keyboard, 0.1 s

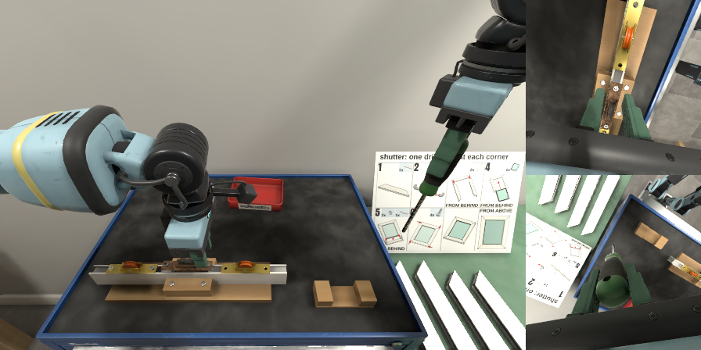R 265 199 287, 1 100 -1, -73 0 -69, 33. L -109 375 253, -1 100 2, -2 2 -100, 26. Base. Head 0 38. Camera 480, 0 61 79, 100 0 0

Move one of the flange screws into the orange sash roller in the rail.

R> x31 L> f3
